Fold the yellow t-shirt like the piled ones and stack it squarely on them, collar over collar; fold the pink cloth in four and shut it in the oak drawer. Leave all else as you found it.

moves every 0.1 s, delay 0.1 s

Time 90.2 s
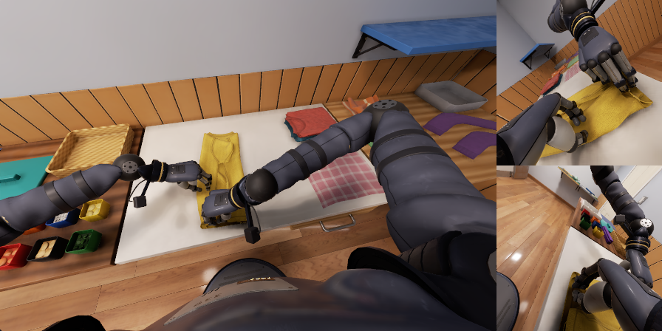C553 R475627294490599498401490500001t516541622i523557624m506557624r490541560l479541553e574562330 L458628323529596507408529472014t515468624i523439625m506439625r490460566l478461559e369574259 E489553

Rm500503501 Lt500503501
Rt500495501i500504500m500503501r500500502l500500502
Ri500503500r500500502
R499500500t500496500i500505500m500505500r500500501l500500502 Lt500503501
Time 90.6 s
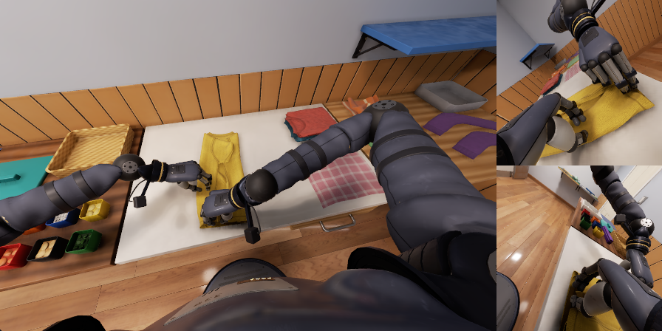C553 R475627294490599498401490500014t515532624i523561625m506561625r490540565l478540557e574562330 L458628323529596507408529473014t515468624i523439625m506439625r490460566l478461559e369574259 E489553

hold
R500500498t500496500i500504500m500504500l500500501
R500500495 Lt500503501
R499500492
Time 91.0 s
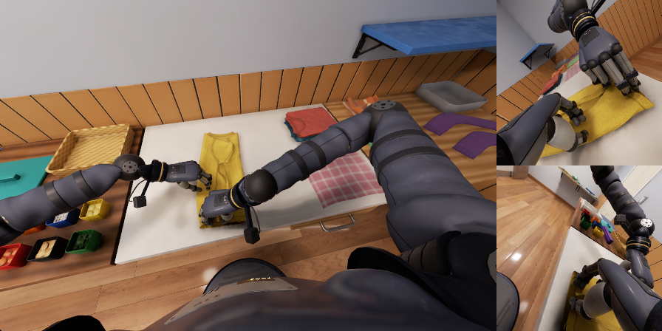C553 R475627294490599498401490500023t515528624i523566625m506566625r490540566l478540559e574563330 L458628323529596507408529473014t515468624i523439625m506439625r490460566l478461559e369574259 E489553

R499500490m500501500l501499501
R500500490
R500499493
R500497497
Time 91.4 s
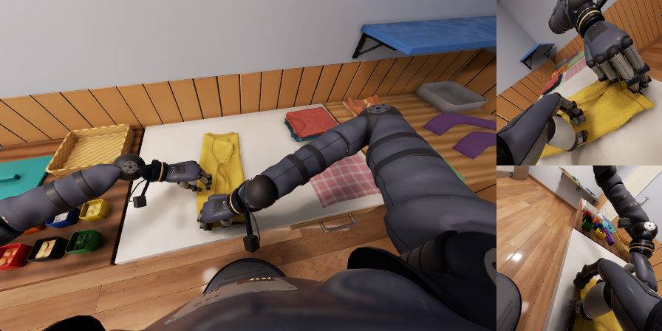C553 R474627290490599498400490500025t515527624i523567625m506567625r490540566l479539560e572565330 L458628323529596507408529473014t515467625i523439625m506439625r490460566l478461559e370574259 E489553

R502493500
R503489502
R503487503e503482502
R503486504e502481501
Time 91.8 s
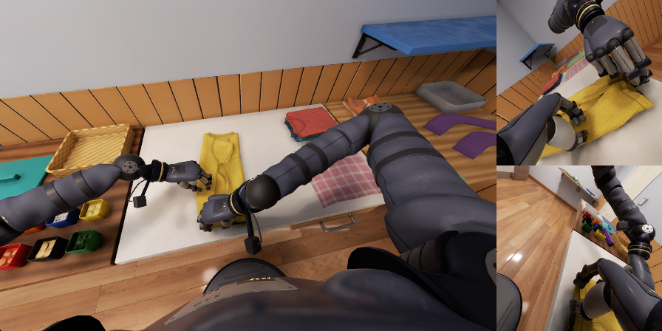C553 R475624290490599498401490500025t515527624i523567625m506567625r490540566l479539560e573561330 L458628323529596507408529473014t515468625i523439625m506439625r490460566l478461559e369574259 E489553

R503487505e504484500
R502489504e504488500
R501494502e502494500 Lt499504501
Re500498500
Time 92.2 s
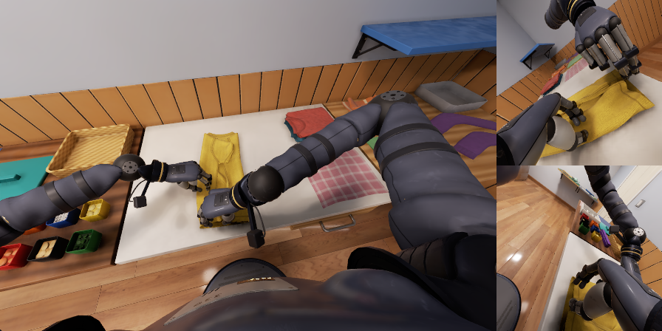C553 R476619291490599498401490500025t515527624i523567625m506567625r490540566l479539560e575556330 L458628323529596507408529473014t515467625i523439625m506439625r490460566l478461559e369574259 E489553

hold
hold
R503499504500500499500t500495500i500505500m500504500 L499498500t500509500i500495500m500495500
R505498509500501499500m500505500 L499495500t500517500i500489500m500488500
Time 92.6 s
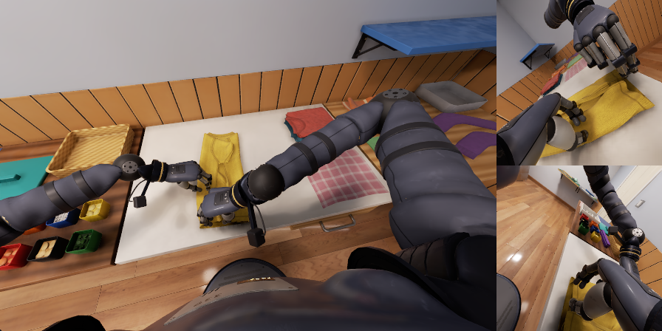C553 R476619291490599498400490500026t515527624i523567625m506568625r490540566l479539560e575555330 L458628323529596507408529473014t515468625i523439625m506439625r490460566l478461559e369574259 E489553

R507497513 L498492500t500517499
R509496514500502499500 L498489500t500513499
R510495516500502499500 L498488501t500502499
R510495517500503499500 L498488501t500495500
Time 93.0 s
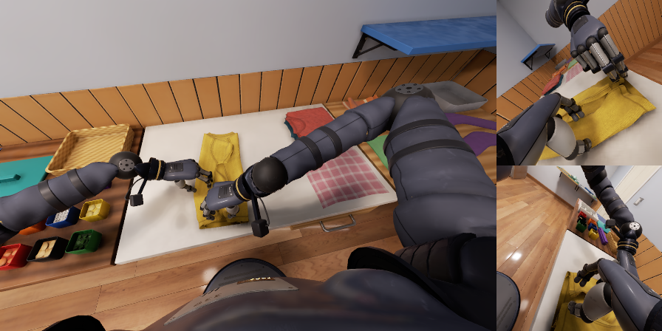C553 R480617297491600498400492502035t514522624i523572625m506572625r490540566l479539560e581551328 L457624323529596507408529472043t515486624i523428625m506427625r490460566l478461559e369572258 E489553

R510495518500503499500 L497489503499498502500t500493500
R511495519500503499500 L496489506498495504500
R512495520500503499500 L494490510498495505500
R512495520500502499500 L492490514498495505500
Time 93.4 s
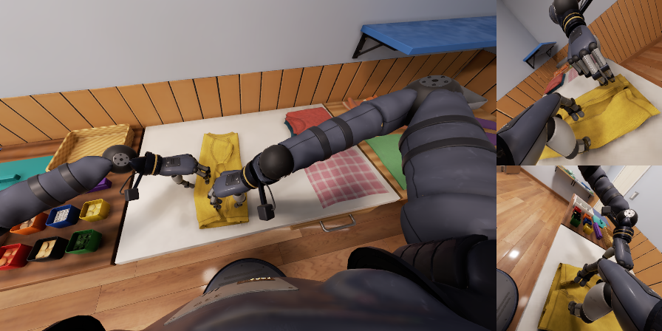C553 R484615305493600498400493507035t514522624i523572625m506572625r490540566l479539560e587546325 L456620325525597506409526468037t515479624i523428625m506427625r490460566l478461559e368569260 E489553

R512495520500502499500 L491491518498495505500
R512495520500503499500 L490491521498495505500
R511495519500503499500 L488493523498495504500e504491512
R511495518500503499500 L487494524498495504500
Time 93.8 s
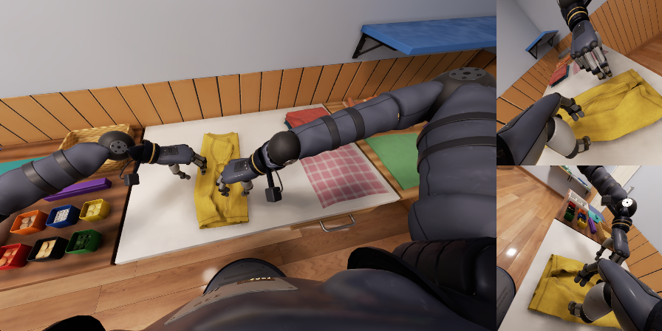C553 R489613313494600498401494511035t514522624i523572625m506572625r490540566l479539560e593542322 L451616333518598504410518461037t515479624i523428625m506427625r490460566l478461559e370565264 E489553

R510496516500502499500 L488495524498495504500
R508496515500502499500 L489496524499496504500
R507497513 L490497521499497504500
R506498510500501499500 L491498517499498503500
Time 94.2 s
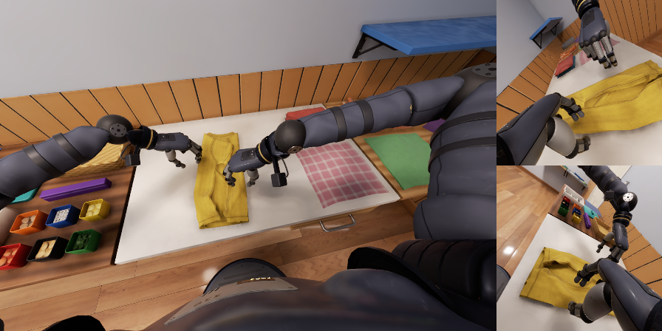C553 R493611320495600498401495514035t514522624i523572625m506572625r490540566l479539560e596540320 L446614343512599503412512455037t515479624i523428625m506427625r490460566l478461559e372564270 E489553

R504498506 L495499510
L498500504500499501500
L500500500
hold
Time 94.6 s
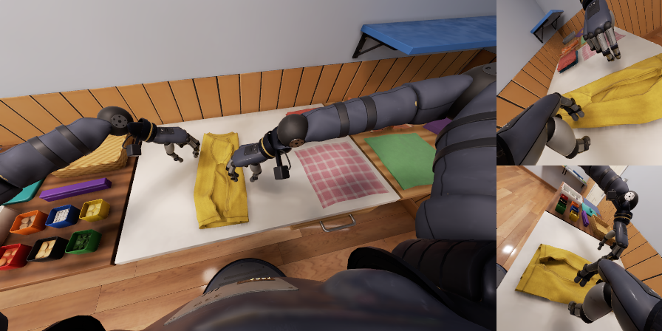C553 R495611323496600498401496514035t514522624i523572625m506572625r490540566l479539560e597539319 L444614347510600502412509453037t515479624i523428625m506427625r490460566l478461559e373563271 E489553

B501500500
B510500500
B524500500
B536500500
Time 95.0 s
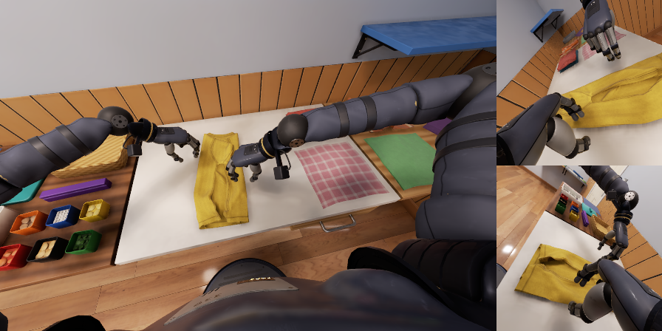C553 R495610323496600499401496514035t515522624i523572625m506572625r490540566l479539560e596539323 L444613347509600503412509453037t515479624i523428625m506427625r490460566l478461559e373563274 E489553

B538500500
B529500500
R500499497 B513500500
hold
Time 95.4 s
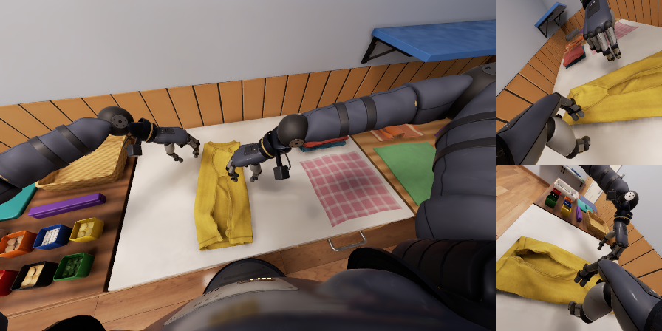C554 R495611322496600498401496514035t515522624i523572625m506572625r490540566l479539560e597539317 L444615346510600501412509453037t515479624i523428625m506427625r490460566l478461559e374563269 E489553

hold
hold
hold
hold
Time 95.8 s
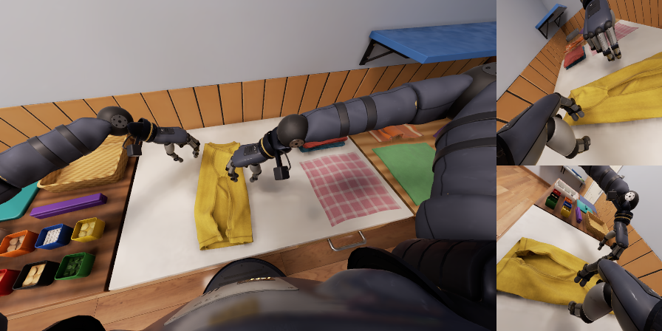C553 R494610323496600499401496514035t515522624i523572625m506572625r490540566l479539560e596539321 L444613347509600503412509453037t515479624i523428625m506427625r490460566l478461559e373563272 E489553

hold
hold
hold
hold
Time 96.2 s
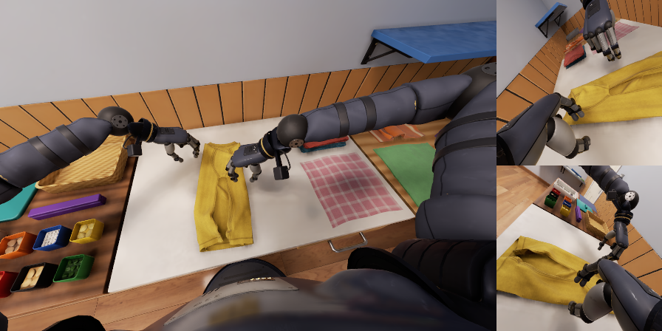C553 R494611323496600499401496514035t515522624i523572625m506572625r490540566l479539560e597539320 L444614347509600502412509453037t515479624i523428625m506427625r490460566l478461559e373563272 E489553

R499501509500499500500t501503500i500499500m500499500 L500501505500502500500t500498500i500502500m500502500
R499500516499498500500t500501500i500498500m500498500 L501500508500503500500t501494500i500503500
R499500520499498500500 L502500510499505500500t500498500i500501500
R499500523499498500500 L502500512499506500500t501493499i500503499m500503499
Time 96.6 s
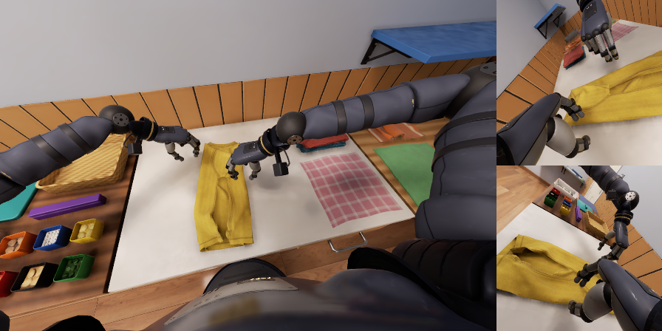C553 R494611327496600498401496512032t515523624i523571625m506571625r490540566l479539560e596539320 L444614349510600502411509455031t515476624i523430625m506429625r490460566l478461559e375564274 E489553

R499501527499497500500 L503500514499506500500t500501500i500499500m500501500
R499501528499497501500 L503501515499506500500m500500501
R499502529499497501500 L503501515499507500500m500499501
R498502530499496500500e492508506 L503501515500508501500
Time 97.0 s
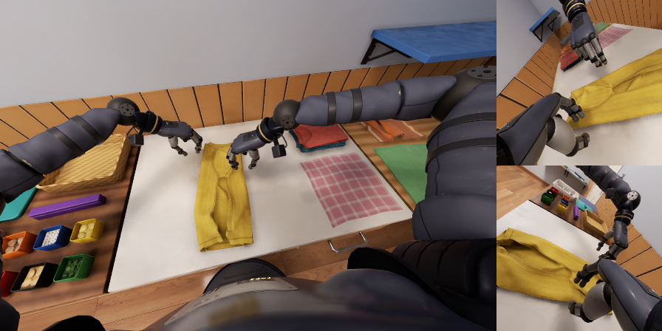C553 R494611338495600496400496508032t515523624i523570625m506570625r490540566l479539560e594543322 L445614355510600499407509464031t515475624i523430625m506430625r490460566l478461559e381566281 E489553

R498503530499496500500 L503501515500508501500
R497503530499496500500 L503502515499508500500
R497504530499496500500 L504503515499508500500
R498504529500496500500 L505504515499508500500
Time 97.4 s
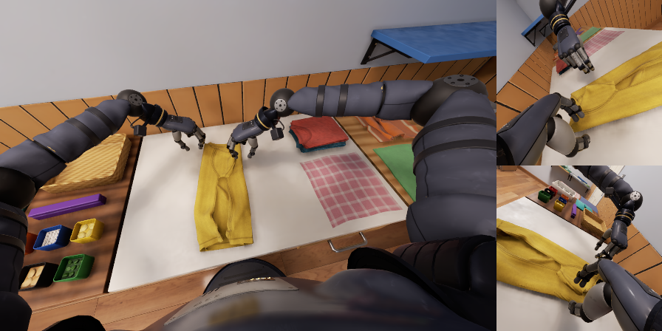C553 R492612351496600494400496502032t515523624i523570625m506570625r490540566l479539560e588548325 L447615361509600497403508476032t515476624i523429625m506430625r490460566l478461559e389567289 E489553

R497505527499496500500 L504503514499509501500
R497505526499496500500 L504503513499509501500
R496506524499496500500e483508506 L504504512499508500500
R496506522499496501500e482507506 L505505511499506500500
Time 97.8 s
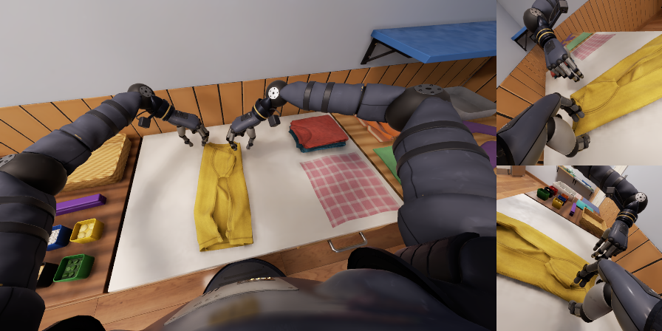C553 R491615362496600492400496496032t515523624i523570625m506570625r490540566l479539560e581553328 L448617367508599494401507488032t515476624i523429625m506430625r490460566l478461559e399567296 E489553

R496506521 L505506510
R497508519500498500500 L504508508
R497512516 L504511506
R497515513 L503512506
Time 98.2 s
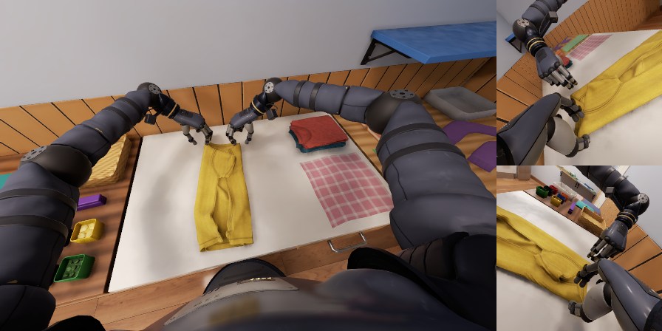C553 R490618371496599490400495492032t515523624i523570625m506570625r490540566l479539560e573558330 L450620371508599493401507492032t515476624i523429625m506430625r490460566l478461559e407568300 E489553

R497515511 L503511505
R498513508 L503508504
R499507504 L502504502
R500502501
